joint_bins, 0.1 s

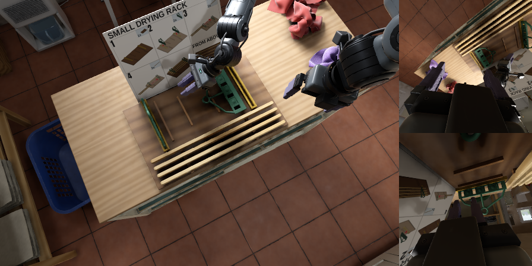R joints 55 39 -86 89 -14 -49 -82, 638 -181 1003, 74 1 -67, -1 100 0, 26. L joints 119 31 -99 122 -74 23 -122, 385 73 1289, 2 -13 -99, 81 -58 9, 94. Torso joints 763. Base. Camera 714 230 1880, -9 -26 -96, -95 31 0

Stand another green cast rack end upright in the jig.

128 128 128 128 128 128 128 72 128 128 128 128 128 128 128 255 128 125 143 117
